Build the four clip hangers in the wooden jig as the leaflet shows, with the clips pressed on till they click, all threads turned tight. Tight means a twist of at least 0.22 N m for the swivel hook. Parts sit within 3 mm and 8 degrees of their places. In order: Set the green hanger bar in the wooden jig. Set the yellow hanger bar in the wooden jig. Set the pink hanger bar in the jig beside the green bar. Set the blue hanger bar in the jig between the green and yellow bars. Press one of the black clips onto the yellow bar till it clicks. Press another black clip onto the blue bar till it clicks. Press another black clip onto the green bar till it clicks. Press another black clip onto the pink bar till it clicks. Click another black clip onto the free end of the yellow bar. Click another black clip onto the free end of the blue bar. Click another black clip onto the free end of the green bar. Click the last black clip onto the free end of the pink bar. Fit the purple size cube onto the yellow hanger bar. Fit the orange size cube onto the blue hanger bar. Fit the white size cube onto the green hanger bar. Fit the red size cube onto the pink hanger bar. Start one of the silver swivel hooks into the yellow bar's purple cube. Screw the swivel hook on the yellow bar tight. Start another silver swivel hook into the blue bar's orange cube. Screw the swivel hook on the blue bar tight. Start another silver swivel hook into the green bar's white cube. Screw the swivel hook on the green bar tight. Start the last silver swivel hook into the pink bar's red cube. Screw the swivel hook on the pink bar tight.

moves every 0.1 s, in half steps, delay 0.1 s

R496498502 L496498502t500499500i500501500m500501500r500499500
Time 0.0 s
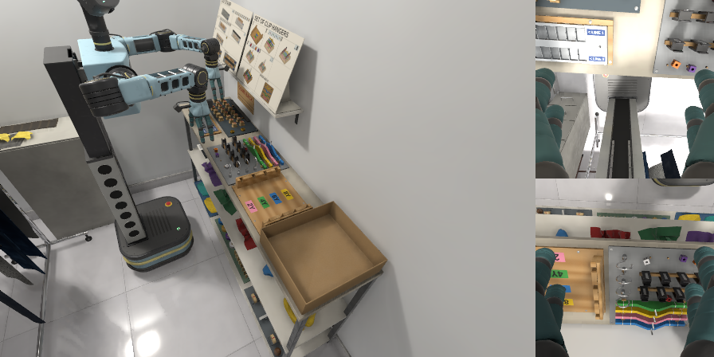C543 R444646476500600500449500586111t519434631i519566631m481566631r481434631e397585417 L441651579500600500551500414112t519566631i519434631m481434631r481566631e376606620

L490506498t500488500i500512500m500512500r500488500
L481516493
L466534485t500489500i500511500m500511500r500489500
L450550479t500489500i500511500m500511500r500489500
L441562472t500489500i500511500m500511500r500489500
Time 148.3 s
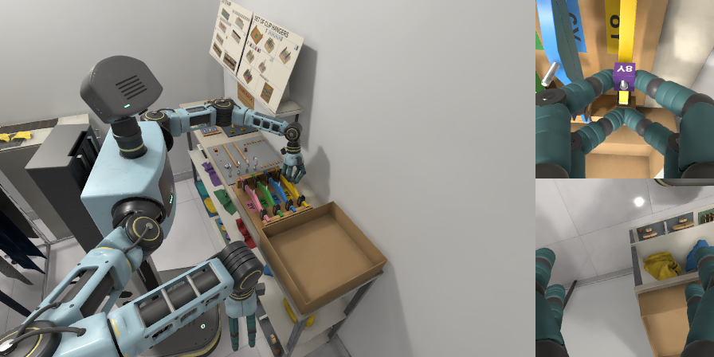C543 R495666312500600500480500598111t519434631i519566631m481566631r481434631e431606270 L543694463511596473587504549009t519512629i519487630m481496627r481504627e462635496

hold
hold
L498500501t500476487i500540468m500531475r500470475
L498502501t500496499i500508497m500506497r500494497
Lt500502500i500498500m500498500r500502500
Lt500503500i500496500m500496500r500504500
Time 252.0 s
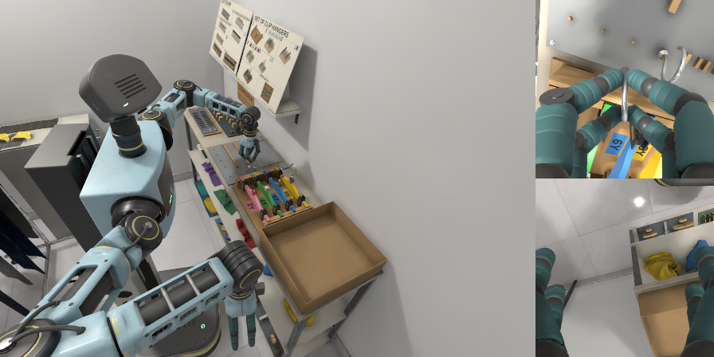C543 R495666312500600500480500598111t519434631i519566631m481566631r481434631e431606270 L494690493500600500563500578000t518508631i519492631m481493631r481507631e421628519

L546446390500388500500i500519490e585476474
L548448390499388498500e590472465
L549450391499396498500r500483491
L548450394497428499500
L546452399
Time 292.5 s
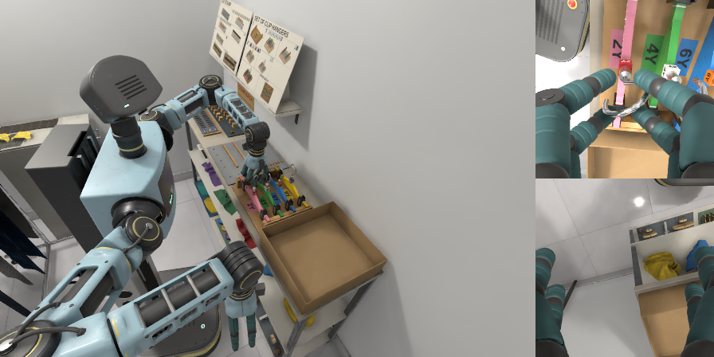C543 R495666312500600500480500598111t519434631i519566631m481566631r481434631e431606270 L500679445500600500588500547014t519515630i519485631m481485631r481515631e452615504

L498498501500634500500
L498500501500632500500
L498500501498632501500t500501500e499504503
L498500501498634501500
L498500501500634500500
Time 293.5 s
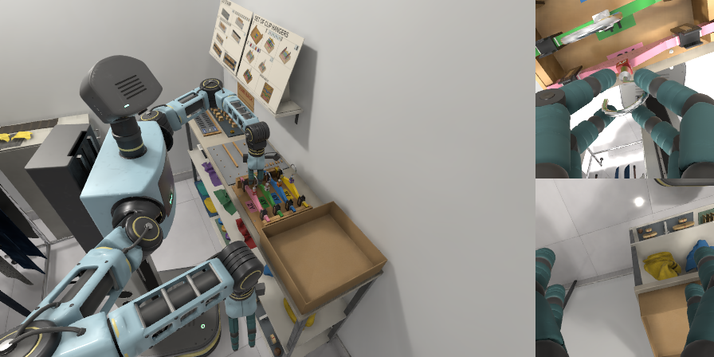C543 R495666312500600500480500598111t519434631i519566631m481566631r481434631e431606270 L500679445500600500499500400014t519515631i519485631m481485632r481515631e453618504

L498500501498634501500t499501500
L498498501500632500500m500499500e502506499
L498500501500632500500
L498500501500634500500
L496500502500634500500e500502500
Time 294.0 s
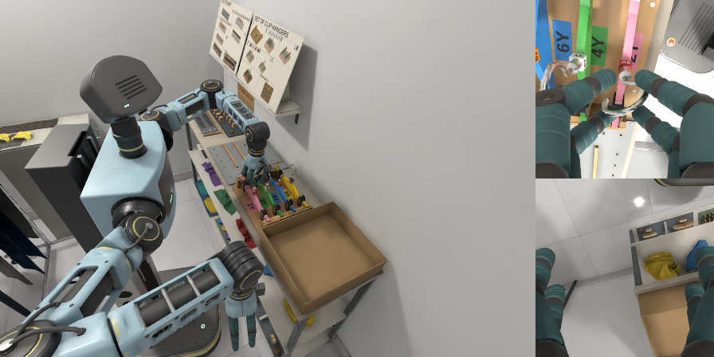C543 R495666312500600500480500598111t519434631i519566631m481566631r481434631e431606270 L500679445500600500413500450014t518516631i519485631m481485631r481515631e453620504

L496498502500634500500
L498496501500620500500
L498484501500554500500t501500500
L498472501500476500500
L498462501500412500500t501499500e500478496
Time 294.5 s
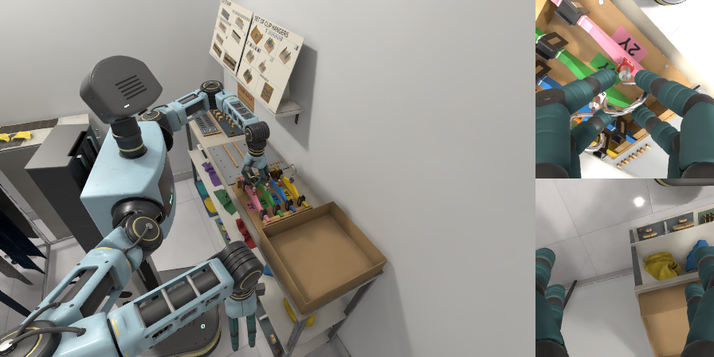C543 R495666312500600500480500598111t519434631i519566631m481566631r481434631e431606270 L500678445500600500407500537014t518516631i519485631m481485631r481515631e453620505

L498462501500382500500t500499500e498476496
L498472501500368500500m500501500e496478500
L498486501500364500500e497484499
L498494501500362500500
L496500502500362500500
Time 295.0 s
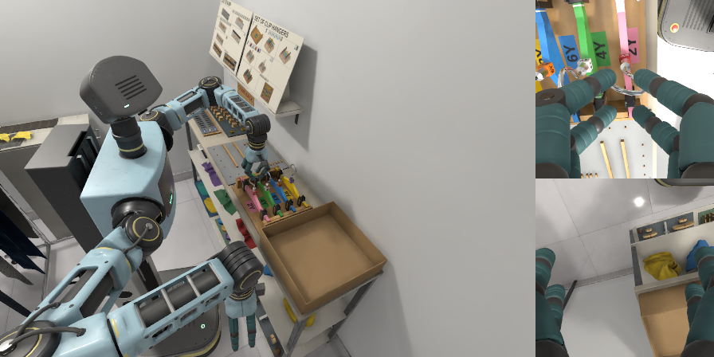C543 R495666312500600500480500598111t519434631i519566631m481566631r481434631e431606270 L500671445500600500416500445014t519515631i519485631m481485631r481515631e452615504

L496500502499362498500
L498500501499362498500
L498498501500362500500e497486499
L498498501500360500500
L498500501500360500500
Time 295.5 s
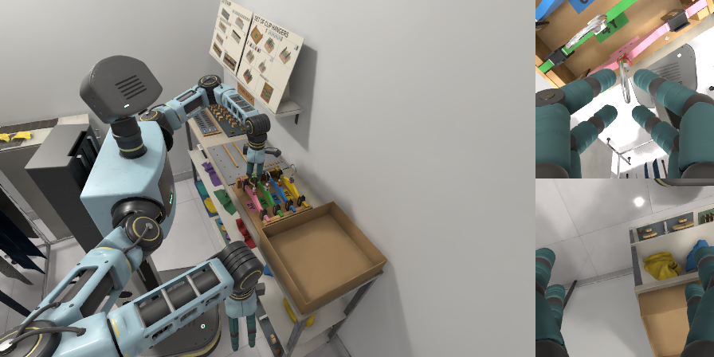C543 R495666312500600500480500598111t519434631i519566631m481566631r481434631e431606270 L500671445500600500509500400014t519515631i519485631m481485631r481515631e452613504

L497500499500362500500
L496500502500362500500e498486496
L496498502500362500500
L498498501500360500500
L498498501500362500500
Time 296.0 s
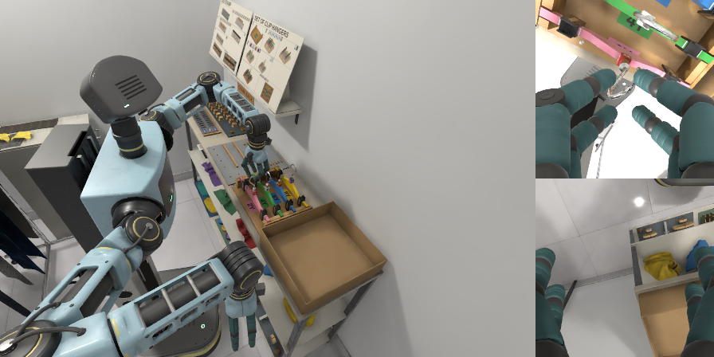C543 R495666312500600500480500598111t519434631i519566631m481566631r481434631e431606270 L500671445500600500587500451014t519515631i519485631m481485631r481515631e451611504

L498500501500362500500
L498500501500362500500e499484494
L498500501500360500500
L498498501500360500500
L496500502500362500500
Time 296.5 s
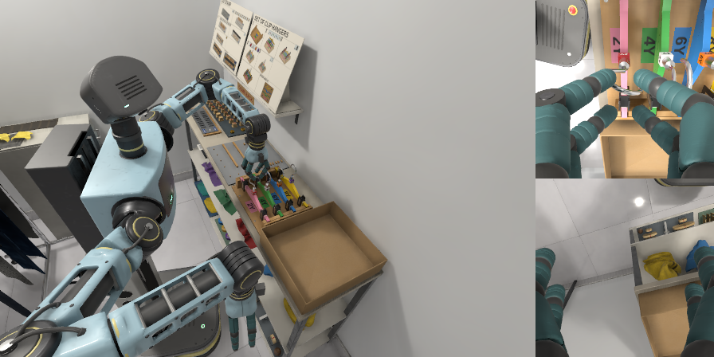C543 R495666312500600500480500598111t519434631i519566631m481566631r481434631e431606270 L500671445500600500577500563014t519515631i519485631m481485631r481515631e451608503

L496502502500366500500e499484494
L498514501500382500500
L498526501500408500500
L498536501
L496538502500488500500
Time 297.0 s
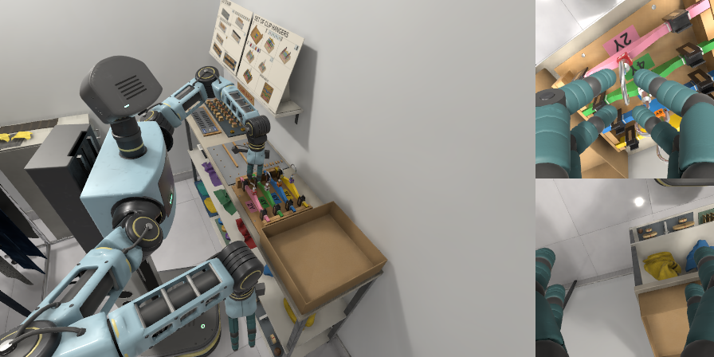C543 R495666312500600500480500598111t519434631i519566631m481566631r481434631e431606270 L500674445500600500503500600014t519515631i519485631m481485631r481515631e451606502

L496526502
hold
hold
L498500501500502500500
hold
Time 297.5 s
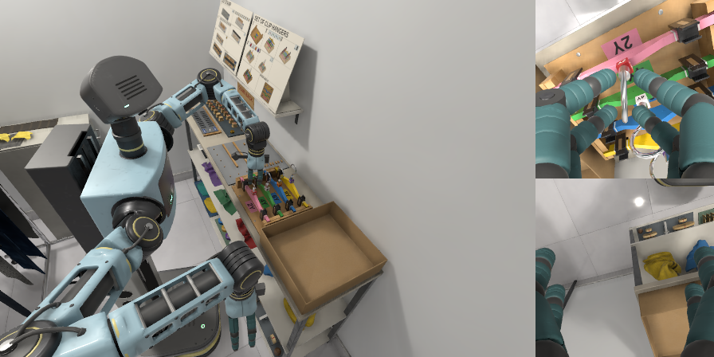C543 R495666312500600500480500598111t519434631i519566631m481566631r481434631e431606271 L500679445500600500498500600014t519515631i519485631m481485631r481515631e452608502

hold
L498500501500544500500
L498500501500590500500
L498500501498620501500e500510504
L498500501498628501500
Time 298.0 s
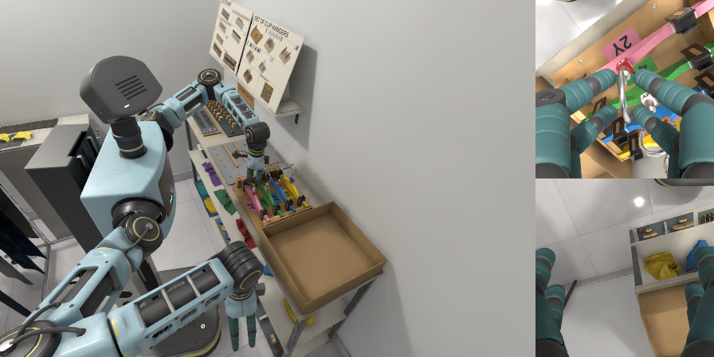C543 R495666312500600500480500598111t519434631i519566631m481566631r481434631e431606270 L500679445500600501522499598014t519515631i519485631m481485631r481515631e452609502

L498500501500628500500
L498500501499628498500
L496498502499628498500r500499500e501508502
L496500502500628500500
L496498502500630500500i500502499
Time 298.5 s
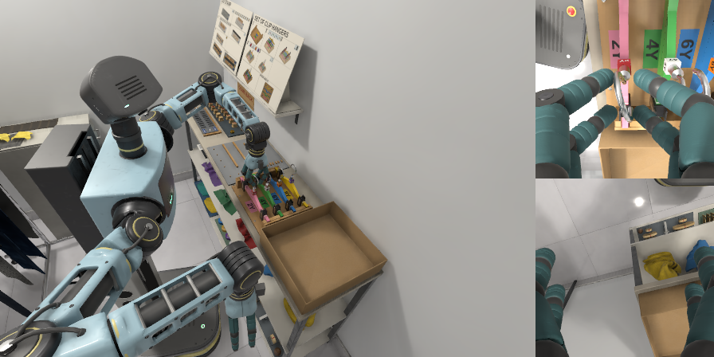C543 R495666312500600500480500598111t519434631i519566631m481566631r481434631e431606270 L500679445500600500594500535015t519515631i519484631m481485631r481516631e452612503

L498500501500630500500
L498500501500628500500r500498500e501508502
L498498501500628500500
L498498501500628500500i500503500
L498498501500630500500r500497499
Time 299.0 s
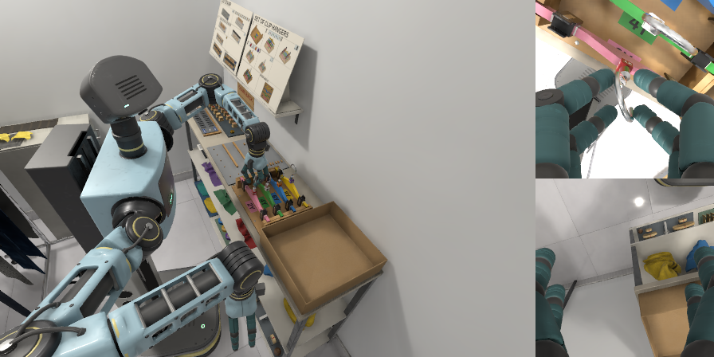C543 R495666312500600500480500598111t519434631i519566631m481566631r481434631e431606270 L500679445500600500580501440015t519515631i519484631m481485631r481516632e453614503

L498500501499628498500e499506503
L498500501499628498500
L496500502500628500500i500503499
L496500502500630500500
L498500501500630500500i500503499e499506503
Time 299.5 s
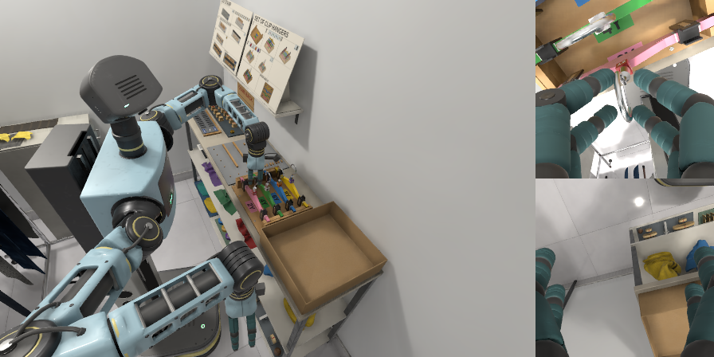C543 R495666312500600500480500598111t519434631i519566631m481566631r481434631e431606270 L500679445500600500492500400014t519515631i519484632m481485631r481515631e452616504

L498498501500630500500i500503499
L498498501500628500500
L498498501500628500500
L498500501500628500500e502504499
L498500501500628500500
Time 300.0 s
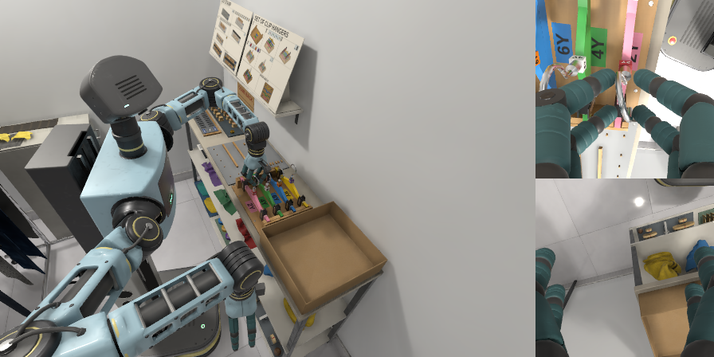C543 R495666312500600500480500598111t519434631i519566631m481566631r481434631e431606270 L500679445500600500411500454014t519515631i519485631m481485631r481515631e452617504

L497500499501630502500
L498496501501620502500i500502499
L498484501500568500500r500498499
L498470501500502500500
L496462502500438500500e497476497
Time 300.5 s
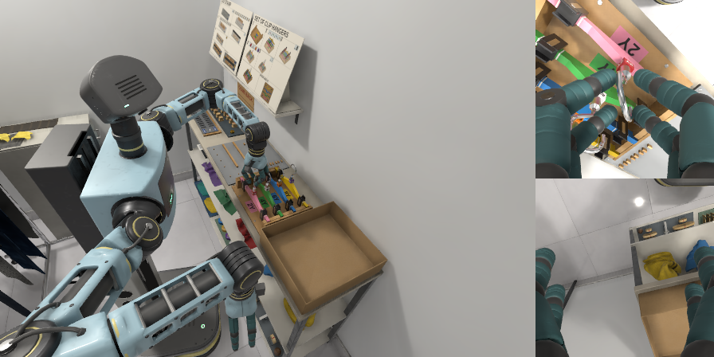C543 R495666312500600500480500598111t519434631i519566631m481566631r481434631e431606270 L500678445500600500408500540013t519515631i519486631m481485631r481515631e453619504

L496462502500400500500i500500499
L498474501500380500500i500499500r500501500
L498486501500372500500i500498501
L498496501500370500500e499490498
L498498501500372500500
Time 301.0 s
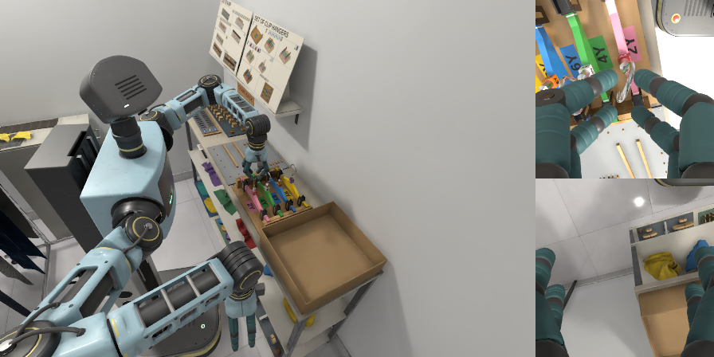C543 R495666312500600500480500598111t519434631i519566631m481566631r481434631e431606270 L500672445500600500408500461013t519515631i519486631m481485631r481514631e452614504

L498498501499372498500
L498498501499372498500e498486496
L496500502500370500500
L498498501500370500500
L498500501500372500500
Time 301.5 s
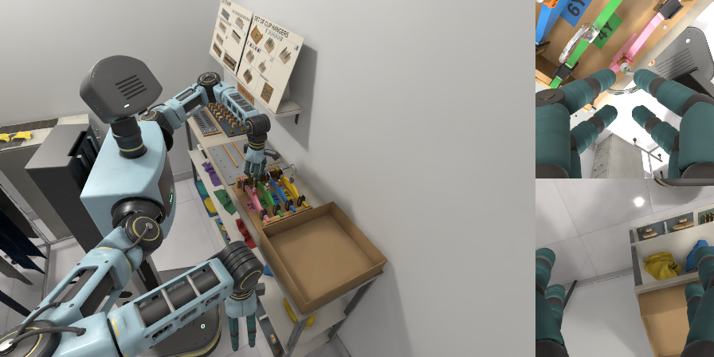C543 R495666312500600500480500598111t519434631i519566631m481566631r481434631e431606270 L500671445500600500483500401014t519515631i519485631m481485631r481515631e451612504

L498500501500372500500e498486496
L496500502500372500500
L496498502500370500500
L497498499500372500500
L498498501500372500500
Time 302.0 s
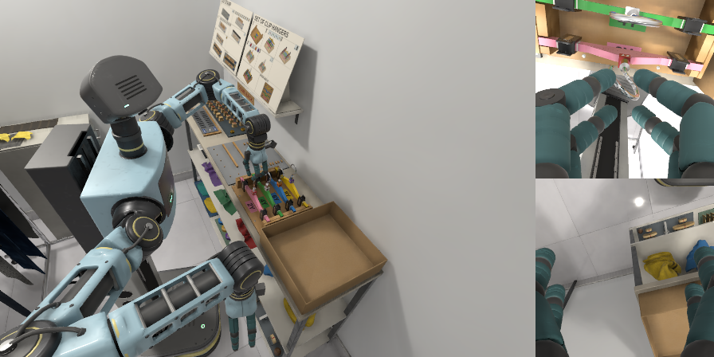C543 R495666312500600500480500598111t519434631i519566631m481566631r481434631e431606270 L500672445500600500567500426014t519515631i519485631m481485631r481515631e451609503

L498500501500372500500e499484494
L498500501500370500500
L498500501500370500500
L496498502500372500500
L498500501500372500500e498482492
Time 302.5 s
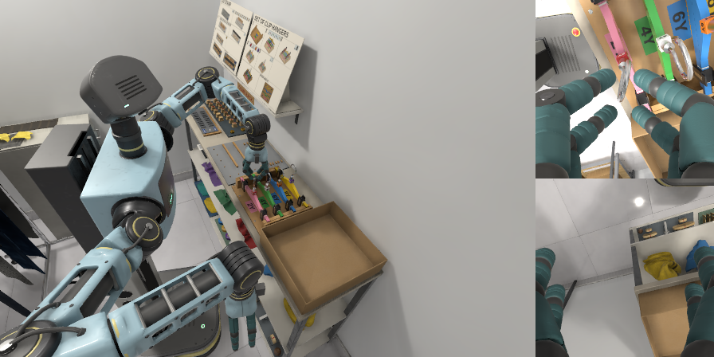C543 R495666312500600500480500598111t519434631i519566631m481566631r481434631e431606270 L500672445500600500596500527014t519515631i519485631m481485631r481515631e450606502

L498504501500372500500
L498516501500372500500
L496528502500384500500
L498536501500434500500
L498536501500488500500
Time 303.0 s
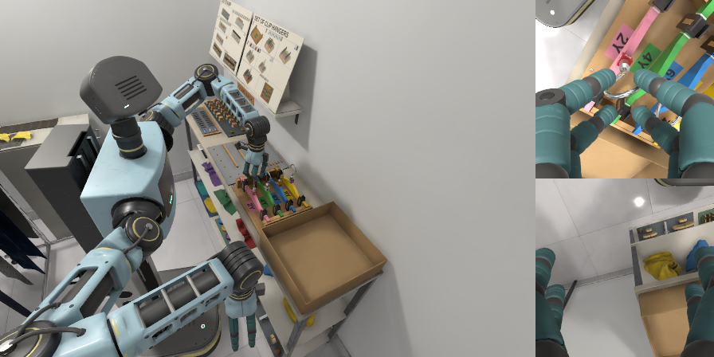C543 R495666312500600500480500598111t519434631i519566631m481566631r481434631e431606270 L500675445500600500534500594014t519515631i519485631m481485631r481515631e451604501

L498524501500514500500
hold
hold
hold
L496500502500546500500
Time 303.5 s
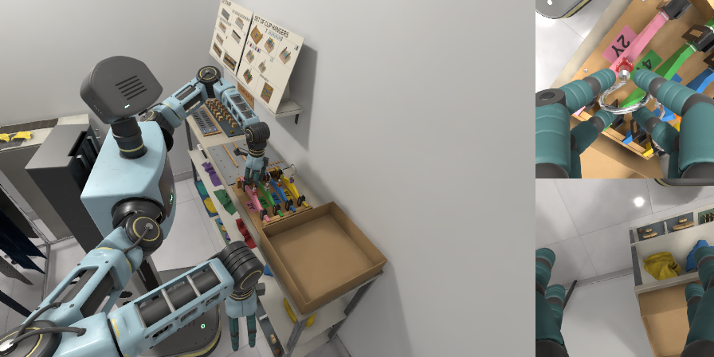C543 R495666312500600500480500598111t519434631i519566631m481566631r481434631e431606271 L500679445500600500536500593014t519515631i519485631m481485631r481515631e452606501

L498500501500590500500e503506501
L498500501500622500500
L498500501500628500500m500499500
L498500501500630500500
L498500501500628500500e502510504
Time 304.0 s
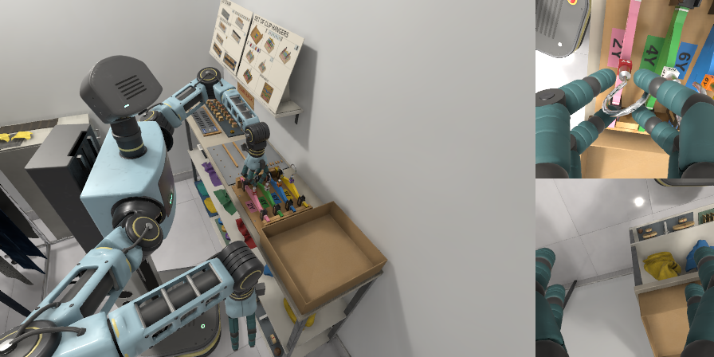C543 R495666312500600500480500598111t519434631i519566631m481566631r481434631e431606270 L500679445500600500590500544014t519515631i519485631m481485631r481515631e452608502

L498498501500628500500t500501500
L498498501500630500500
L498500501500630500500
L498500501500630500500m500500501e500512504
L496500502500630500500
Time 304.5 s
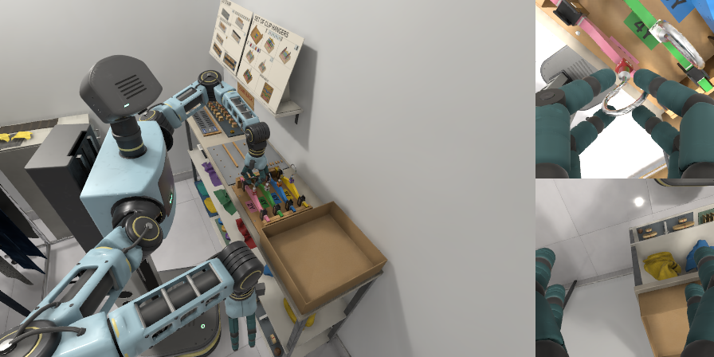C543 R495666312500600500480500598111t519434631i519566631m481566631r481434631e431606271 L500679445500600500590500456014t519515631i519485631m481485631r481515631e452610503

L496500502500630500500
L498500501500630500500t499501501e501506502
L498500501498628501500
L498500501498628501500
L498500501500630500500
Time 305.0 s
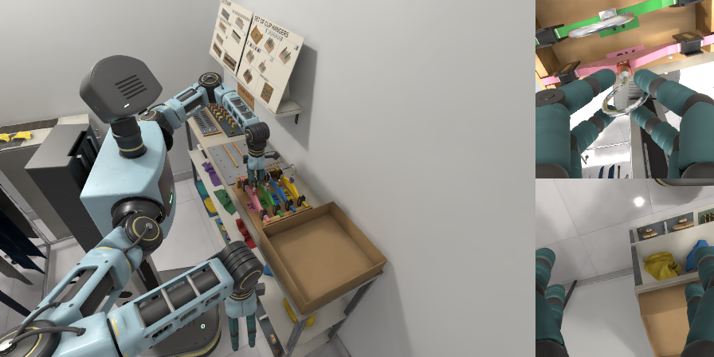C543 R495666312500600500480500598111t519434631i519566631m481566631r481434631e431606270 L500679445500600500501500400014t518515631i519485631m481485632r481515631e452613503

L498498501500630500500t500501500e501508502
L498500501500630500500
L498500501500630500500m500499500
L498496501500616500500m500499499
L498484501500552500500e498494501
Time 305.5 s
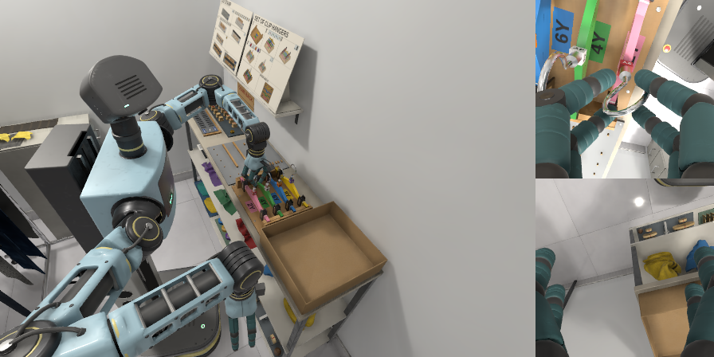C543 R495666312500600500480500598111t519434631i519566631m481566631r481434631e431606270 L500679445500600500416500446015t518516631i519485631m481485632r481515631e453615504

L498472501500476500500e496484500
L498462501500412500500t501500500e495476498
L497462499500382500500t500499500e493476499
L498472501500370500500e496476495
L496486502500368500500m500501501
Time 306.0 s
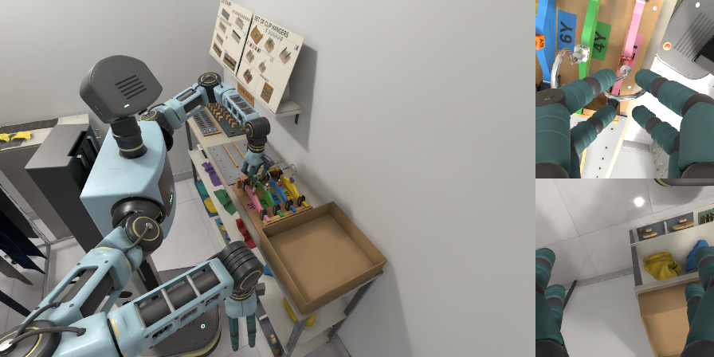C543 R495666312500600500480500598111t519434631i519566631m481566631r481434631e431606270 L500673445500600500433500426015t519516631i519485631m481484631r481515631e452612503

L498494501500366500500
L498498501500366500500
L498500501499366498500e498486496
L496500502499368498500
L496500502500368500500
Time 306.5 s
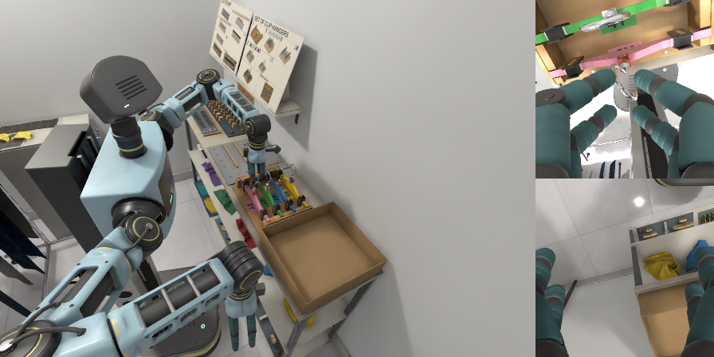C543 R495666312500600500480500598111t519434631i519566631m481566631r481434631e431606270 L500672445500600500530500405014t518515631i519485631m481485632r481515631e451609503

L498498501500368500500
L498498501500366500500e500482491
L498500501500366500500
L498500501500366500500
L498504501500368500500
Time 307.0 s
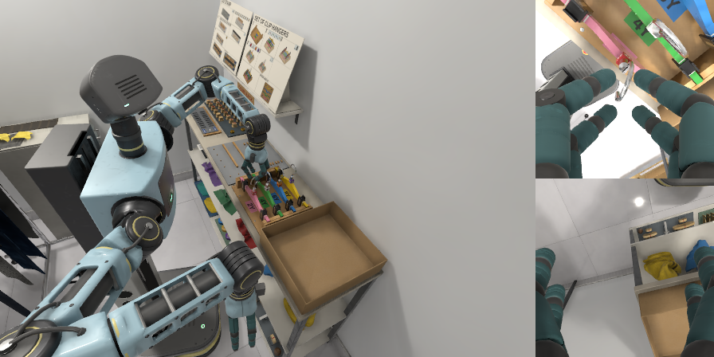C543 R495666312500600500480500598111t519434631i519566631m481566631r481434631e431606270 L500672445500600500599500488014t518515631i519485631m481485632r481515631e450605502

L498516501500372500500e502488490
L496530502500384500500e505492491
L498536501500434500500
L498534501500494500500
L496524502500560500500
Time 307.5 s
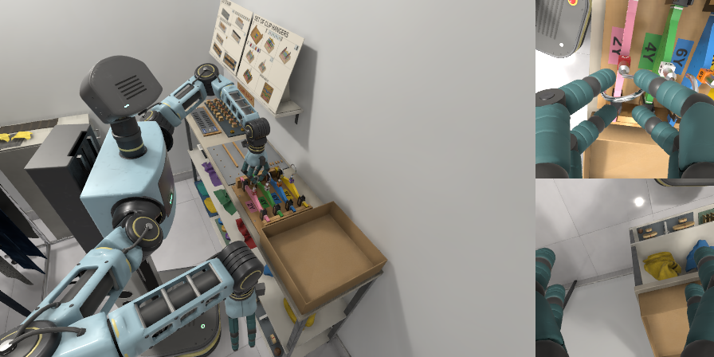C543 R495666312500600500480500598111t519434631i519566631m481566631r481434631e431606270 L500676445500600500578500562014t518515631i519485631m481485632r481515631e451604501

L496510502500604500500
L496502502500628500500e502514504
L498500501500636500500
L498500501500636500500
L498498501500632500500m500499499
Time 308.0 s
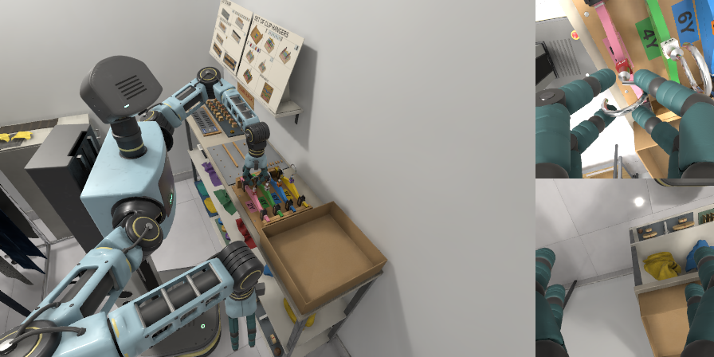C543 R495666312500600500480500598111t519434631i519566631m481566631r481434631e431606271 L500679445500600500600500494014t518515631i519485631m481485632r481515631e452607501

L498500501500610500500t501500499e502508504
L498500501500586500500
L498500501500568500500
L496498502500562500500t500501500
L496498502500562500500
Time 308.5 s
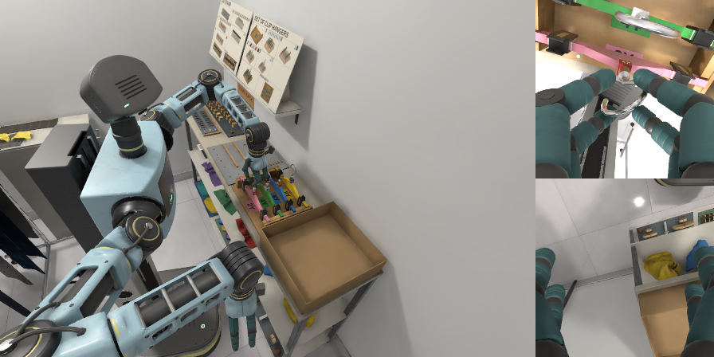C543 R495666312500600500480500598111t519434631i519566631m481566631r481434631e431606270 L500679445500600501561501420013t519514630i519485631m481486630r481515631e452610502

L498498501498562501500t499501501
L498498501498562501500m500498501
L498498501499560498500t499501501e498500501
L498500501499560498500
L498500501500558500500
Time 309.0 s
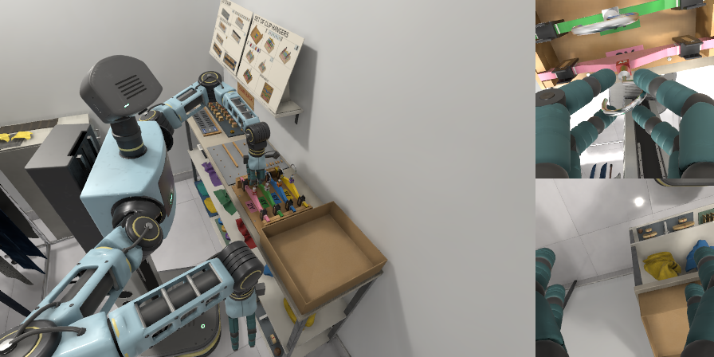C543 R495666312500600500480500598111t519434631i519566631m481566631r481434631e431606271 L500679445500600500517500401014t519515631i519485631m481486631r481515631e452611503

L498500501500540500500t499502500
L498500501500520500500m500498501
hold
hold
hold
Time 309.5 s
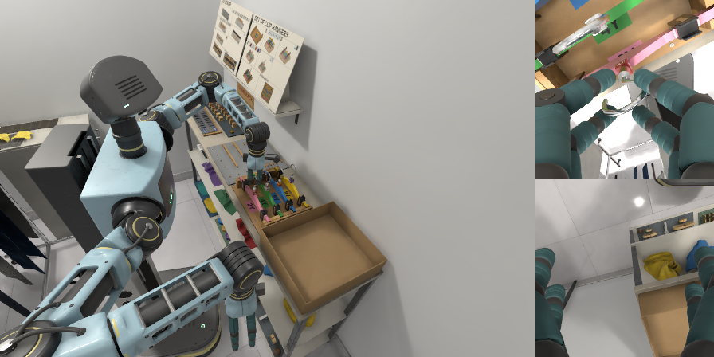C543 R495666312500600500480500598111t519434631i519566631m481566631r481434631e431606270 L500679445500600500495500400014t519515631i519485631m481486631r481515631e452611503

L498500501500512500500t499502501m500497502
L498500501500522500500
L498500501500530500500
L498500501499532498500m500496501
L498500501499532498500
L498502501499530498500
